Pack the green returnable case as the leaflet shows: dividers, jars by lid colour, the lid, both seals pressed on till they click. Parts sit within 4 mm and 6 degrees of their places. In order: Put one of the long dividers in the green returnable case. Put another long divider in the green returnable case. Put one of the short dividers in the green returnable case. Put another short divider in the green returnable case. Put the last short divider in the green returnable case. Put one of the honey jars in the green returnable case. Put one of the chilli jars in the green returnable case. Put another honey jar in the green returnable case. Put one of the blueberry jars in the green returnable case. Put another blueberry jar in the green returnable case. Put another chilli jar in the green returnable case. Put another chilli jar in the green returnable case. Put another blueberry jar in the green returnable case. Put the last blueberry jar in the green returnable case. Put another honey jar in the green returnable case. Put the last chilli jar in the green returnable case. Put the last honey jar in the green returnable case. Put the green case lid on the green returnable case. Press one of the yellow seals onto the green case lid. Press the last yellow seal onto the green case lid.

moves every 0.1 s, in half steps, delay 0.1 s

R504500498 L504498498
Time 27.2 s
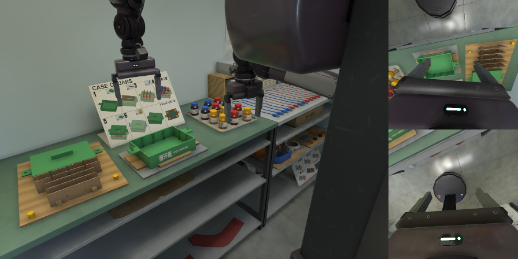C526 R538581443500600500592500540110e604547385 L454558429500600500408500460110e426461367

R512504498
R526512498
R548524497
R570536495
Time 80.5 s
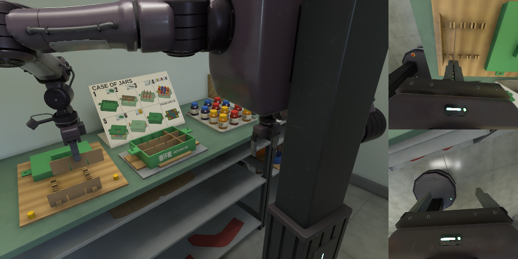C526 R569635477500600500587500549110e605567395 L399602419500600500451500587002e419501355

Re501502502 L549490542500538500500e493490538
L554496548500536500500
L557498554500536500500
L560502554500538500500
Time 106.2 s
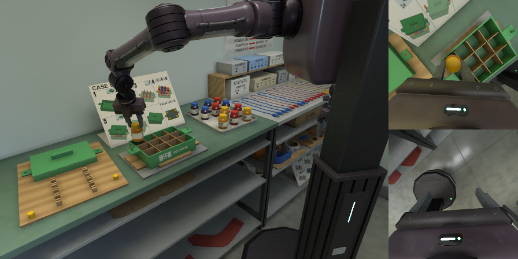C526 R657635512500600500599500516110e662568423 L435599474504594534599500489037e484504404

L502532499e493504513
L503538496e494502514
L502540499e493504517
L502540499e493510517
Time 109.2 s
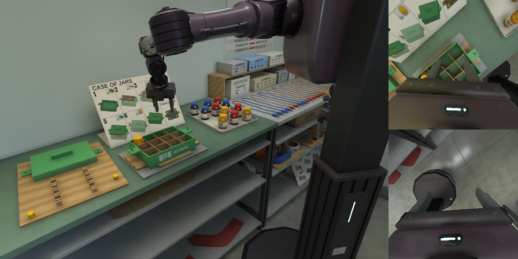C526 R657635512500600500599500516110e662567423 L466591494503594534599501490055e485506402

L589516553e477498546
L589516555e474498554
L589516555e473494570
L589516555e473488582
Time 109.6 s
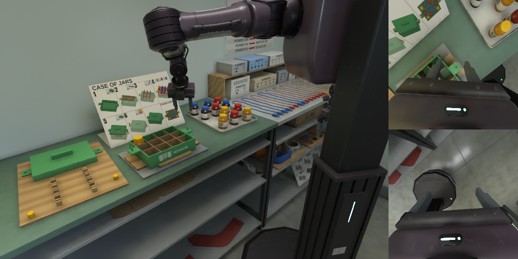C526 R657635512500600500599500516110e663567423 L485595507503594534599501490055e479506413

L588516556e477488593
L588516556
L589516555
L590518552
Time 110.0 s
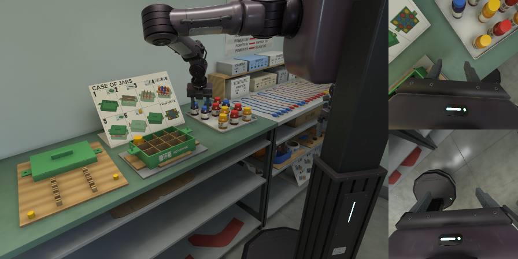C526 R657635512500600500599500516110e663567423 L505599520503594534599501490055e474503433

L589516555e509494622
L588516556e525496622
L588514556e535498619
L589516553
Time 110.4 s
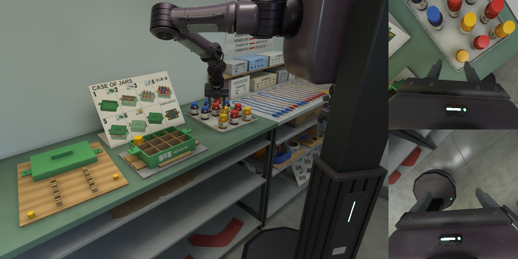C526 R657635512500600500599500516110e663567423 L524604532503594534599501490055e477502460

L580514551
L571512542
L554508530
L532504517
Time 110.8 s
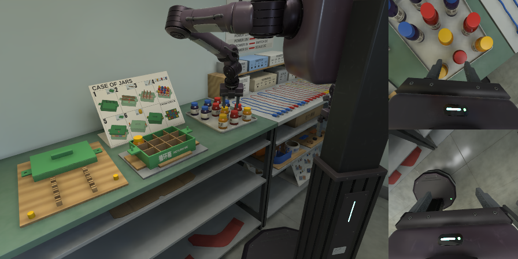C526 R657635512500600500599500516110e663567422 L542608543503594534599501490055e487504482

L514502506
L505500502
L502498499
hold
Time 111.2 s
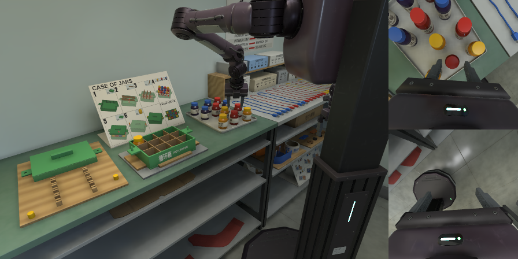C526 R657635512500600500599500516110e663567422 L546609546503594534599501490055e490505486

hold
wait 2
L499498498
hold
hold
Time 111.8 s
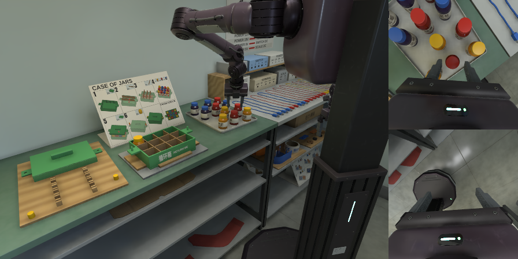C526 R657635512500600500599500516110e663567422 L546608546503594534599501490055e490505486

hold
L499514498
L500530500
L500536500
L499534498499500498460
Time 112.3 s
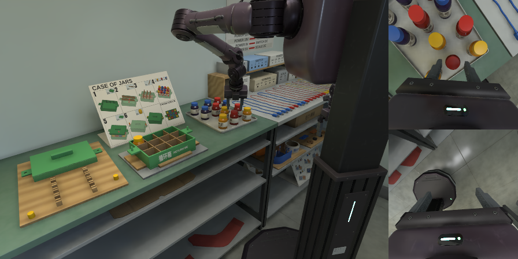C526 R657635512500600500599500516110e663567422 L546612546503594534599501489055e490507487

L499522498500500500460
L501510497500500500460
L500502500
L500500500502500499460
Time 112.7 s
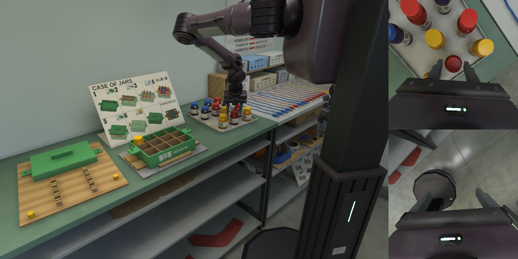C526 R657635512500600500599500516110e663567422 L546617546503594534599500489045e491509487

L502498499502500499490
L502498499500500500490
L502498499500500500490
hold
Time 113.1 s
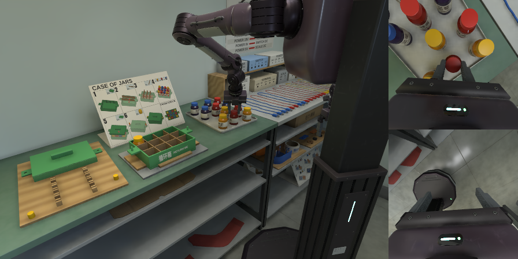C526 R657635512500600500599500516110e663567422 L546617546504594534599500490037e491510487

hold
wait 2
L501480497
L501458497
L497436495e490464489
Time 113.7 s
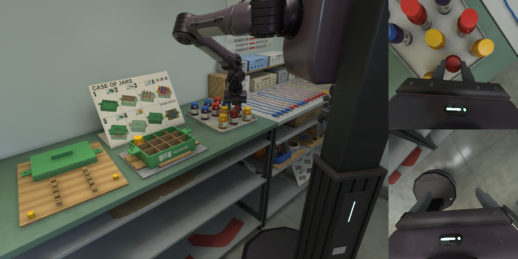C526 R657635512500600500599500516110e663567422 L546616546504594534599500489037e491509487

L492424489
L481422481
L465430468
L447442455
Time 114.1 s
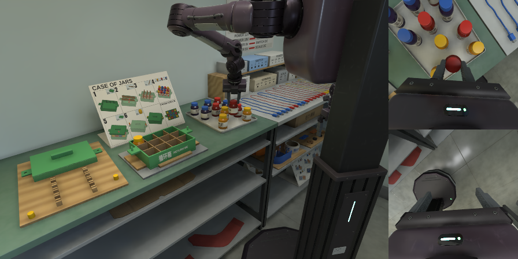C526 R657635512500600500599500516110e663567422 L543601544504594534599500490037e486501481

L435458444
L426476437
L423488434
L422498432
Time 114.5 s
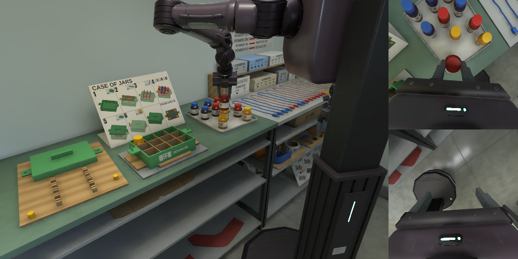C526 R657635512500600500599500516110e663567422 L529591533504594534599500490037e477499460

L423502434
L423502434
L423502434
L423502434e526522394
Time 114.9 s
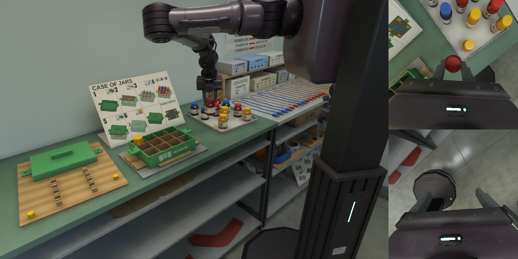C526 R657635512500600500599500516110e663567423 L511592518504594534599499489037e475503432

L423502434e531524400
L423502434
L422502432
L422502432
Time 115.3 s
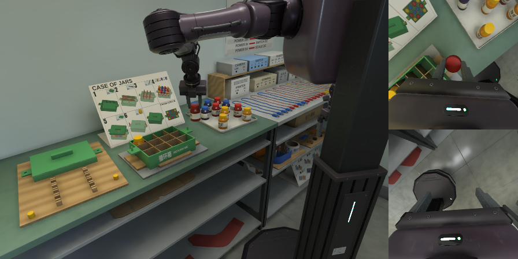C526 R657635512500600500599500516110e662567423 L493593504504594534599499489037e481507409

L422502432e535506446
L423502434e532508454
L423502434e526496464
L422502432e520494474
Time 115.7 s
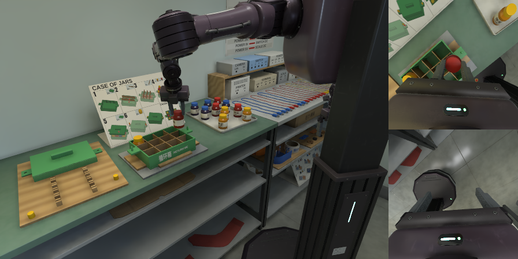C526 R657635512500600500599500516110e662567423 L475594489504594535599499489037e489508396

L423500434e515494481
L423500434e510492488
L426502435e507494492
L434502442499498503500
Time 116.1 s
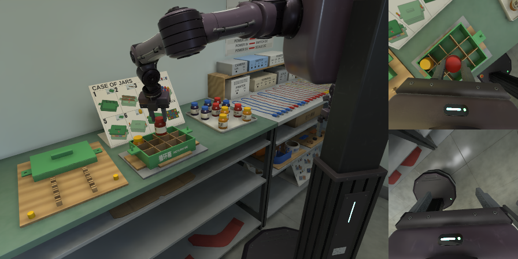C526 R657635512500600500599500516110e662567423 L457594475505594534599499489037e493506391

L446498452
L464496469
L483498484
L495498494
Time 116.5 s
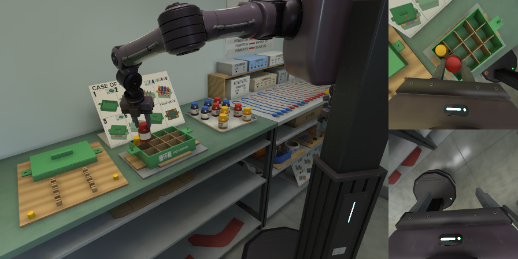C526 R657635512500600500599500516110e662568423 L445595464504594534600500490037e493505391

L501498497
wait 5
L504496498
hold
hold
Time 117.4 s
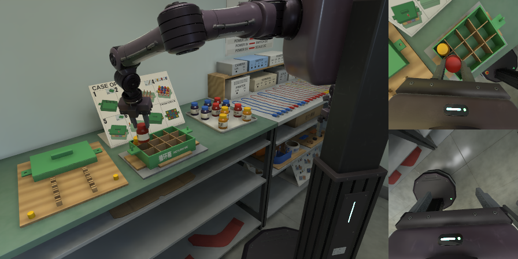C526 R657635512500600500599500516110e662568423 L444595464503594534600500490037e492504391

hold
L503510501
L503524501500502500500
L502528499e491514509
L502528499
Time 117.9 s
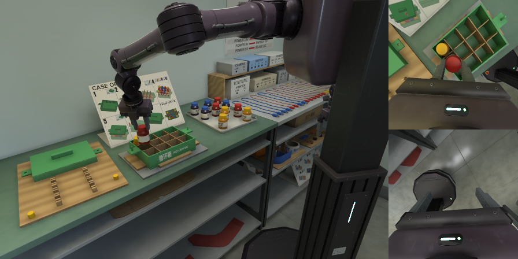C526 R657635512500600500599500516110e662568423 L444598464504594534599500490037e492505392

L504534498
L504538498
L502542499
L502542499
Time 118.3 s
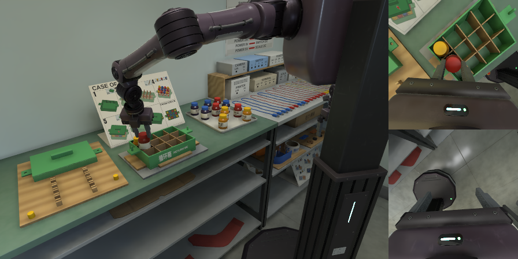C526 R657635512500600500599500516110e662568423 L444606464504594534599500489037e490507394

L502532499
L504520498e498512505
L503508496
hold
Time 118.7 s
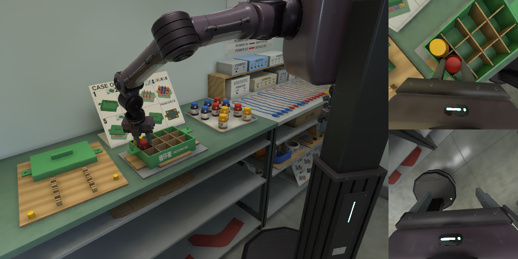C526 R657635512500600500599500516110e662568423 L444615464504594534599500489037e488509397

hold
hold
L502500499500500500512
hold
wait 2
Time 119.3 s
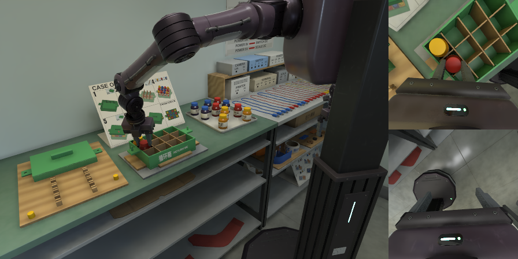C526 R657635512500600500599500516110e662568423 L444615464504594534599500489037e488509397

hold
hold
L504494500
L504478498
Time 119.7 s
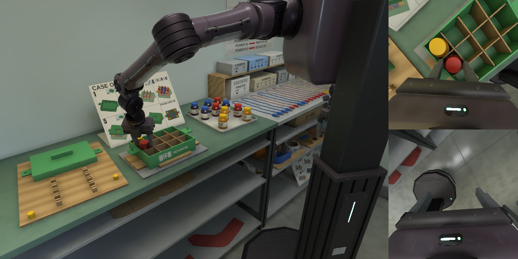C526 R657635512500600500599500516110e662568423 L444615464504594534599500489049e488509397

L504460498
L508440503
L514426510500500500506e515486481
L529428521e515494481
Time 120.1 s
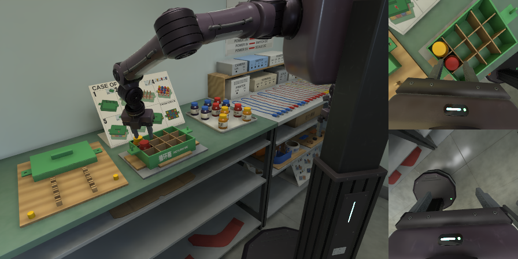C526 R657635512500600500599500516110e662568423 L445605464503594534599500489049e490507394

L544438533
L561456547
L572474560
L579494565e492512511
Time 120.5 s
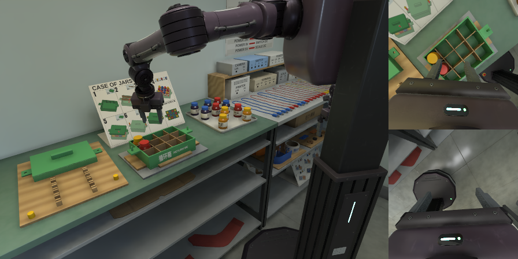C526 R657635512500600500599500516110e662568423 L455593473503594534599500490055e493505391

L579504565502500499500e487516518
L578510563e480506526
L581512564e474506536
L582512563e470504543
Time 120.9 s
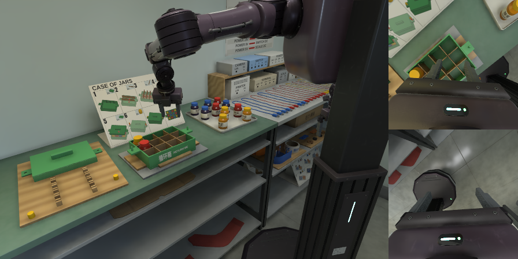C526 R657635512500600500599500516110e663567423 L473594488504594534599500490055e490507395

L580512562e467502553
L578510563e463496560
L580510562e463492576
L580512562
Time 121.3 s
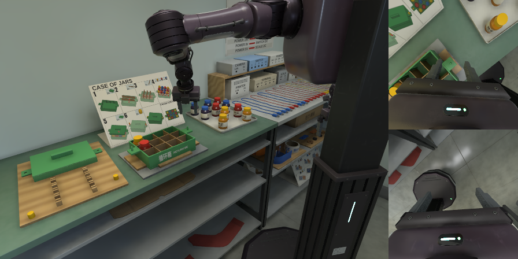C526 R657635512500600500599500516110e663567423 L490597502503594534599500490055e482507406

L580512562
L580510562
L580510562
L580512562
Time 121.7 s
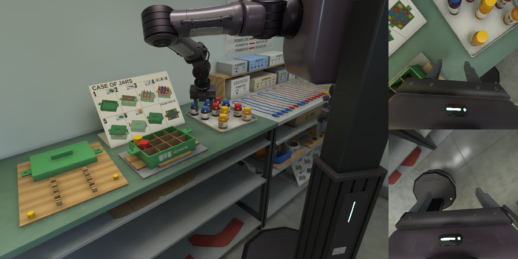C526 R657635512500600500599500516110e663567423 L508600517503594534599500490055e475504429

L580512562
L577512561
L571516553
L552520538
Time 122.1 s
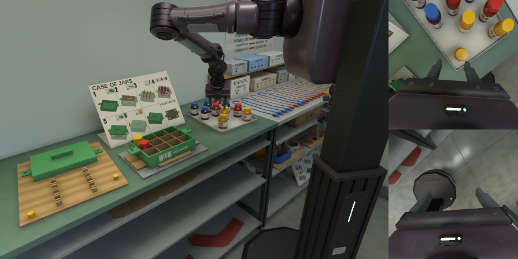C526 R657635512500600500599500516110e663567423 L525604531503594534599500490055e476502456

L529522521
L513514507
hold
hold
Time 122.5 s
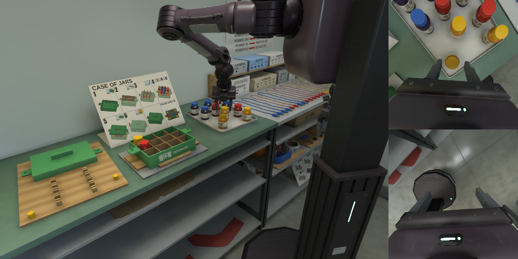C526 R657635512500600500599500516110e663567422 L530608535503594534599500490055e480503468

hold
L501514497
L499530498
L499536498
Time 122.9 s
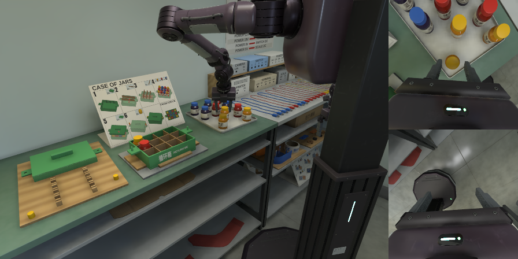C526 R657635512500600500599500516110e663567422 L530611535503594534599500490055e480504468

L501534497500500500460
L502524499500500500460
L502510499500500500460
hold
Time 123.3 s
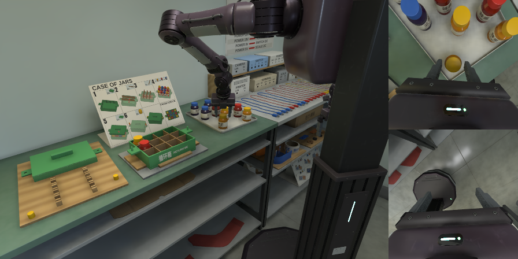C526 R657635512500600500599500516110e663567422 L530617535504594534599500490054e481507471

L501498497500500500460
L501498497500500500490
L502498499500500500490
L502498499500500500490
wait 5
L502478499
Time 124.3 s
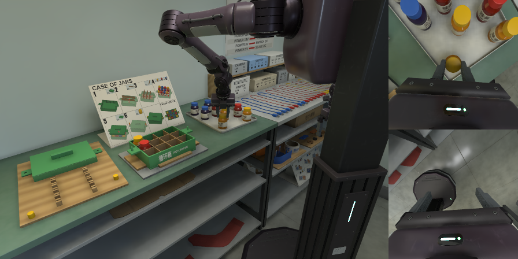C526 R657635512500600500599500516110e663567422 L530617535504594534599500490037e481507471

L500456496
L491440482e482470466
L481434463
L464446440
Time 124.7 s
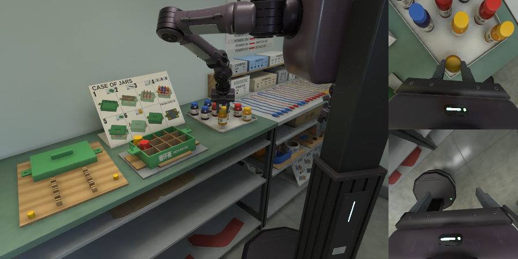C526 R657635512500600500599500516110e663567422 L529609534504594534599500490037e479504466

L452466421
L446482413
L442488411
L442492411
